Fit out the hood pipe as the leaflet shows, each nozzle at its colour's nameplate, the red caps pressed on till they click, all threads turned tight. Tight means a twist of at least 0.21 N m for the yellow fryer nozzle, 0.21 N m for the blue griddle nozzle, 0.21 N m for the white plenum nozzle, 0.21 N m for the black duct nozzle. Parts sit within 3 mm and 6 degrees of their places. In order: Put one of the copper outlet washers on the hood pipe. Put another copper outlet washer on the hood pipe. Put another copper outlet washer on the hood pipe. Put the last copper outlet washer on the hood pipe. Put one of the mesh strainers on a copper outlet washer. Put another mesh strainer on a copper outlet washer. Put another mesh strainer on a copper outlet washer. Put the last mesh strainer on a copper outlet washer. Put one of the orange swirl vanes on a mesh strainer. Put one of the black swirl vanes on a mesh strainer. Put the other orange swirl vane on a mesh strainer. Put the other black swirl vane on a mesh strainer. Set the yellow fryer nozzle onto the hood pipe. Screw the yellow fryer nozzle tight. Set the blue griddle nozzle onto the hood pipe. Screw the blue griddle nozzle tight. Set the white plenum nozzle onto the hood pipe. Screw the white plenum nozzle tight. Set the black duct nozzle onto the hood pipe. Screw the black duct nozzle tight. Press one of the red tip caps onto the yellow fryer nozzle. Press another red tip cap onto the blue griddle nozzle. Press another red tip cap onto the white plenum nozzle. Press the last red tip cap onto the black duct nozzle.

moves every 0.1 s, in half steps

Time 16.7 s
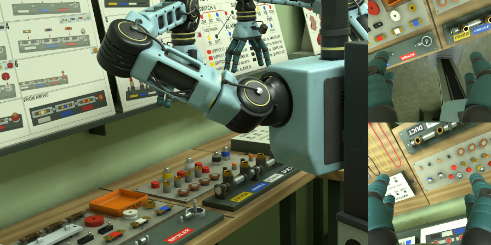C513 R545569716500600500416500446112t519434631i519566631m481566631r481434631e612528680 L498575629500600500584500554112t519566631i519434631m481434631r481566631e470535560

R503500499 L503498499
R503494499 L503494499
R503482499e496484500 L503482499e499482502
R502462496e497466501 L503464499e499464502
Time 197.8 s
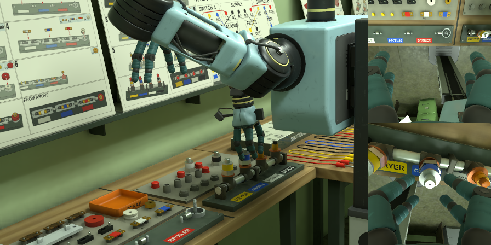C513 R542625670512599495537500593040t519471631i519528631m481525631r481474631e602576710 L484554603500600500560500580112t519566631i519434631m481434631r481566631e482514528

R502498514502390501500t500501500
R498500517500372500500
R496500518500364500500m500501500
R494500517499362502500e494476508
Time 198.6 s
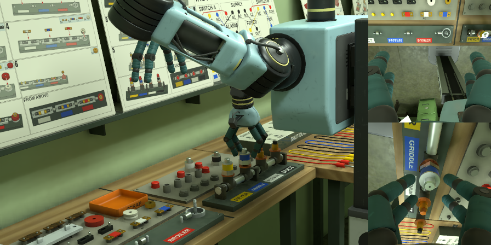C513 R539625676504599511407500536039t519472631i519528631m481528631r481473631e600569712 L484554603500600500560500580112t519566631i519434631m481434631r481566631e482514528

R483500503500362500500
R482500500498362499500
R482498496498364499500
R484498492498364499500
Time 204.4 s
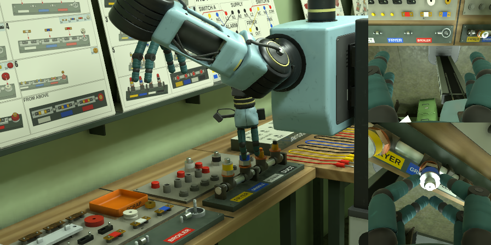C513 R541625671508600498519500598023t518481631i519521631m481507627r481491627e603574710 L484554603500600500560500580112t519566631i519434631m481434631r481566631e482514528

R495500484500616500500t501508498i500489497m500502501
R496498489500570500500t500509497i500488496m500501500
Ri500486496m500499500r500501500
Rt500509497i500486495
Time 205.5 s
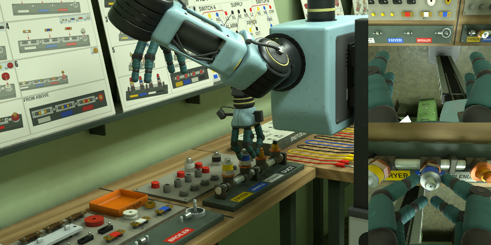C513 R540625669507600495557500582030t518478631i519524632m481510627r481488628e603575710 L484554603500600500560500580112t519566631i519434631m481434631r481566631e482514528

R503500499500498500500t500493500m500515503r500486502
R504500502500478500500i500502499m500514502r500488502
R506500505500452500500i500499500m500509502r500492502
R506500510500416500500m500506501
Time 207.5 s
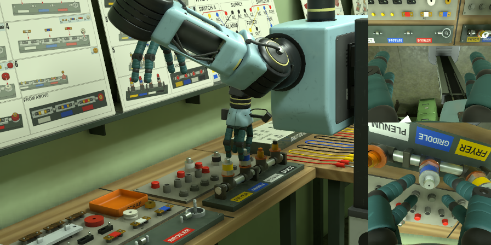C513 R532625673492600502472500404039t518472631i519528631m481527631r481472631e601563713 L484554603500600500560500580112t519566631i519434631m481434631r481566631e482514528

R499498479500362500500
R503498479500362500500e496482505
R507498481500362500500
R511500483499362502500
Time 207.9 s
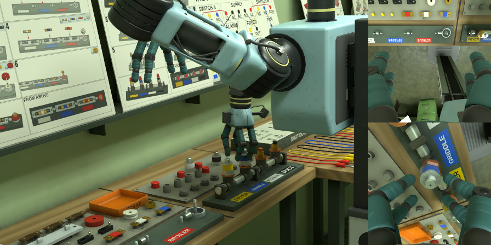C513 R533625670493600496552500415039t518472631i519528631m481527631r481472631e600561714 L484554603500600500560500580112t519566631i519434631m481434631r481566631e482514528

R514500485500360500500
R518500486500360500500
R520498490500360500500
R521498494500362500500
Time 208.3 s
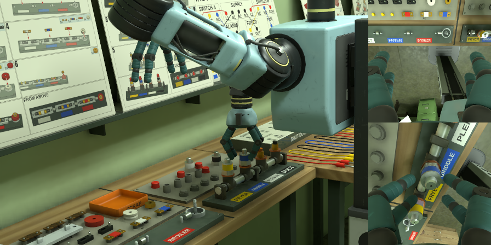C513 R536625668498600492598500483039t518472631i519528631m481527631r481472631e600560714 L484554603500600500560500580112t519566631i519434631m481434631r481566631e482514528

R521498499500370500500e495486502
R515500501500408500500
R509498500500452500500
hold
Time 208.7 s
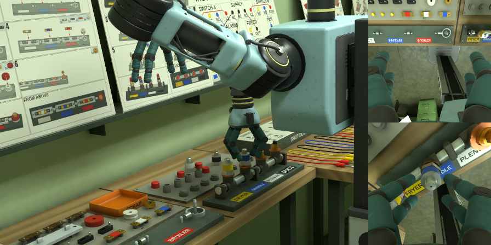C513 R538625668503600492595500532039t518472631i519528631m481527631r481472631e599558714 L484554603500600500560500580112t519566631i519434631m481434631r481566631e482514528

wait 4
R502500501
hold
hold
hold
Rt500510500i500490500m500490500r500510500
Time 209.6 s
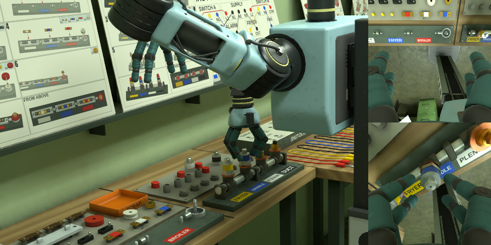C513 R538625668503600492594500533038t518473631i519527631m481527631r481473631e599558714 L484554603500600500560500580112t519566631i519434631m481434631r481566631e482514528

Rt500506499i500490498m500491498r500510498
Rt500503500i500496500m500497500r500504500
Rt500504500i500501500m500497501r500504500
Rt500503501i500501500
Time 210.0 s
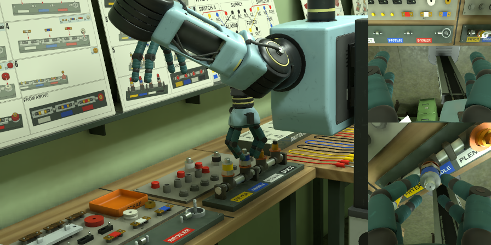C513 R538625668503600492594500533027t518480631i519523631m481520631r481481631e599558714 L484554603500600500560500580112t519566631i519434631m481434631r481566631e482514528

R501500498500502500500t500504501m500497501
R501500498500516500500t500508497i500484495m500488495r500512495
R498500499500536500500t500516492i500471488m500476488r500524488
R491500500500574500500t500516492i500471487m500477488r500523488
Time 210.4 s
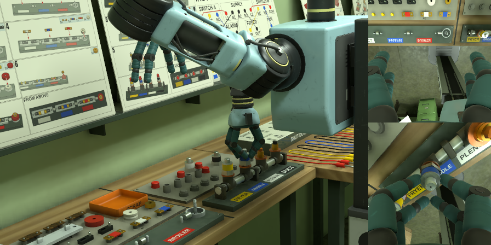C513 R538625668502600492598500520022t518482630i519521631m481506626r481495625e599558714 L484554603500600500560500580112t519566631i519434631m481434631r481566631e482514528

R487500500500608500500t500516494i500473489m500486494r500514494
R483498503500630500500t500515495i500476491m500491497r500509497
R483498507500638500500t500514495i500477491m500492497r500508497
R484498510499640502500t500513496i500478492m500493497r500507497e504504500
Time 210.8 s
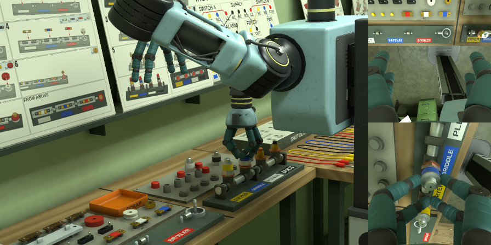C513 R534625669496600493585499447022t518482630i519521631m481506627r481495626e600560714 L484554603500600500560500580112t519566631i519434631m481434631r481566631e482514528

R487498514502640501500t500511496i500480493m500495498r500505498
R490500515502640501500t500510497i500482494m500497499r500503499
R494500517500640500500t500509497i500483494m500498499r500501499
R497500519500640500500t500508498i500485495m500499500r500501500
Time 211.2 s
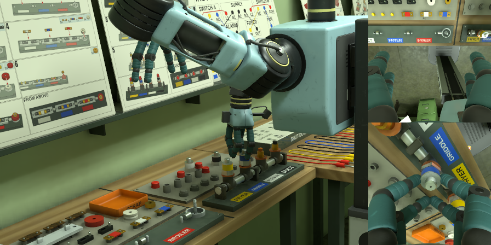C513 R533625672492600498516500401023t518482630i519521631m481507627r481494627e601562714 L484554603500600500560500580112t519566631i519434631m481434631r481566631e482514528

R502500519500640500500t500507498i500486496m500501500r500499500
R505500518500640500500i500487496
R509500518502640501500t500506498m500501500r500499500e501508498
R513500515502642501500i500488497m500501501r500499501
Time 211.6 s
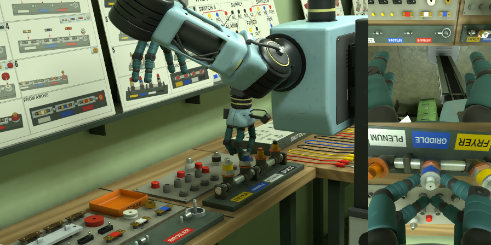C513 R534625675494600505437500422024t518481631i519521631m481508628r481492627e601564714 L484554603500600500560500580112t519566631i519434631m481434631r481566631e482514528

R514500512502642501500m500501500
R518500509500642500500t500508498i500487496m500499500r500501500
R520500505500640500500
R521500502500640500500e500514496
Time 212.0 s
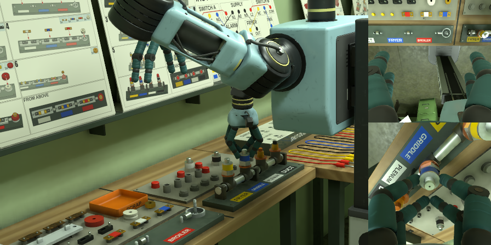C513 R536625676499600508401500486023t518480631i519520631m481508628r481492628e602567713 L484554603500600500560500580112t519566631i519434631m481434631r481566631e482514528

R521500497500640500500t500508498i500489497e500512496
R519500494500640500500i500490497m500501500r500499500
R518500491500640500500t500507498i500491497m500502500r500498500
R516500486500642500500i500492498m500503501r500498501
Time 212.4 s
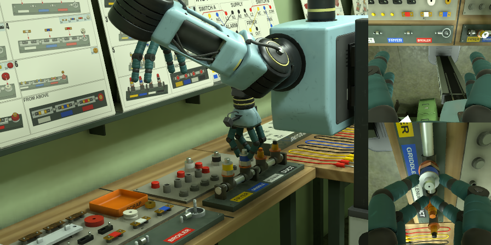C513 R540625675506600506431500572024t518480631i519520631m481509628r481492628e602569712 L484554603500600500560500580112t519566631i519434631m481434631r481566631e482514528

R511500483500642500500r500498501
R507500481500642500500t500508498i500490497m500499500r500501500e501518494
R503500479498640499500e501516494
R499500479498640499500e501516494
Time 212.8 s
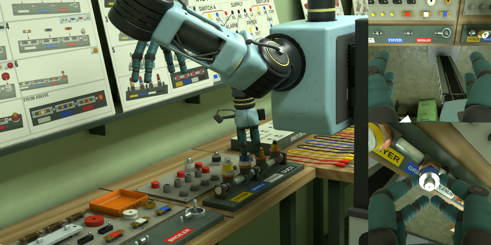C513 R541625672508600499508500600024t518480631i519520631m481509628r481492628e603573711 L484554603500600500560500580112t519566631i519434631m481434631r481566631e482514528

R496500480500632500500
R497500487500594500500t501507498i499491497m500501500r500499500
R499500493500550500500t501506498i499491497m500502500
Ri499492498r500498501
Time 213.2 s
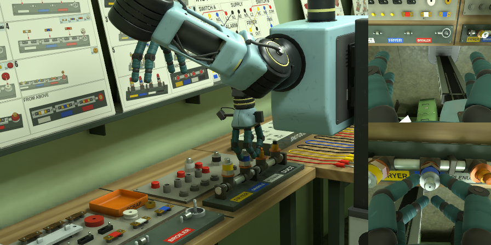C513 R540626670507600495556500583024t519480631i519520631m481510628r481491628e603575710 L484554603500600500560500580112t519566631i519434631m481434631r481566631e482514528

hold
Rt500507498i499490497m500499500r500501500
Rt500508497i499488496m500498499r500502499
Rt500504499i500494499m500499500r500501500
Rt500499500i500501500m500501500r500499500
Rt500498500i500502500m500503500r500496500
Rt500496500i500504500m500506501r500494501
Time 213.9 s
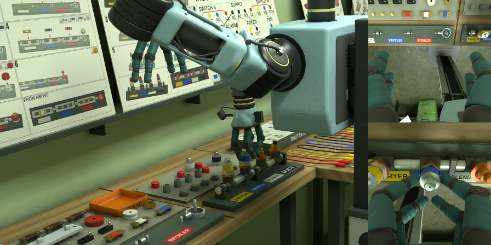C513 R540626670507600495557500582028t519479631i519522631m481511628r481489628e603575710 L484554603500600500560500580112t519566631i519434631m481434631r481566631e482514528

Rt500490500i500510500m500514502r500485502
Ri500508500m500515502r500484502
R504500500500488500500t500495500i500504500m500513502r500487502
R505500503500466500500r500492501
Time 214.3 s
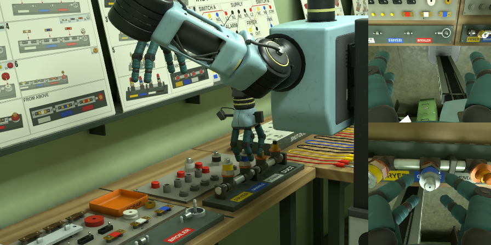C513 R541626670507600495554500584043t519470631i519530631m481526630r481474631e603575710 L484554603500600500560500580112t519566631i519434631m481434631r481566631e482514528

R505500507500436500500m500505501
R505500513500404500500
R505500518500380500500r500498500
R502500519500370500500e494478508
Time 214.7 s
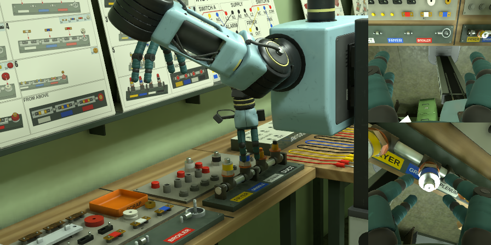C513 R541626672508600500499500600043t519470631i519530631m481529631r481471631e603574710 L484554603500600500560500580112t519566631i519434631m481434631r481566631e482514528

R498502517500366500500e494478508
R495502515502366501500e494476508
R492504516502364501500e497482505
R489504513500364500500e497484505
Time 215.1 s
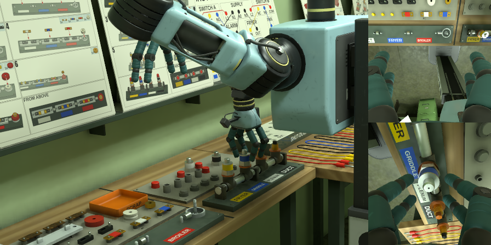C513 R540627675505600506426500568043t519470631i519530631m481529631r481470631e602570712 L484554603500600500560500580112t519566631i519434631m481434631r481566631e482514528

R487504509500364500500
R483504507500366500500
R483504503500366500500
R482504500500366500500
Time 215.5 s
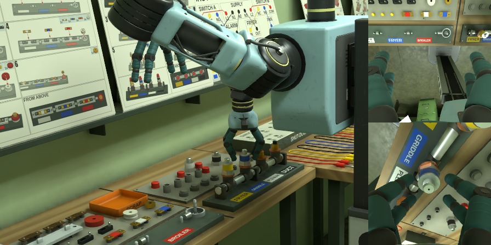C513 R537627677500600508400500493043t519470631i519530631m481529631r481470631e602568713 L484554603500600500560500580112t519566631i519434631m481434631r481566631e482514528

R485504495500366500500
R485504490500366500500e496484505
R486504488500364500500e496484505
R489504486499364502500e496484503
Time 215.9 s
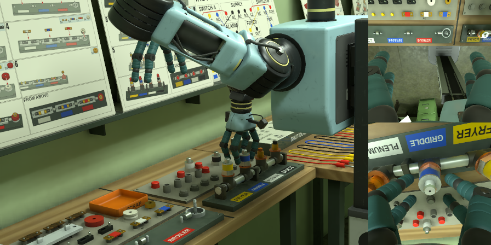C513 R534628675494600505437500422043t519470631i519530631m481529631r481470631e601565713 L484554603500600500560500580112t519566631i519434631m481434631r481566631e482514528

R493504483499366502500e496486503
R496504480502366501500e496490503
R498504481502366501500e494486504
R503504481500364500500
